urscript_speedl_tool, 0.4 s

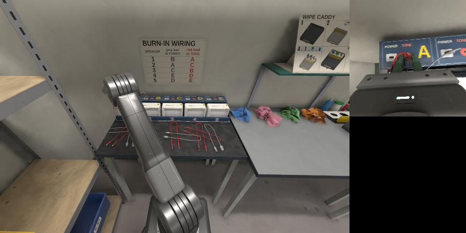R -336 495 873, 1 79 61, 100 0 -2, 23. Base. Head 3 38. Camera 623, 0 62 79, 100 0 0

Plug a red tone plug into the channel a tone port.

speedl(in_tool([0.002, -0.001, -0.076, 0.00, -0.02, 0.00]), a=5)
rq_move(201)
set_base([0.000, 0.000, 0.000])
set_head([0.00, 0.00])
